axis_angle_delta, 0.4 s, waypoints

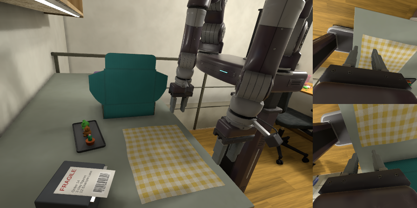R 286 -10 92, 0 -8 -100, 100 1 0, 42. L 280 316 93, 0 -6 -100, 100 2 0, 42. Base. Camera 612 615 413, -31 -86 -40, -95 30 9

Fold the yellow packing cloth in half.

right position: 0.1 0.2 0.0; rotation: -0.82 0.56 -0.12 0.2
left position: 0.1 0.2 -0.1; rotation: -0.82 0.57 -0.04 0.2
base: -1.0 -1.8 0.1
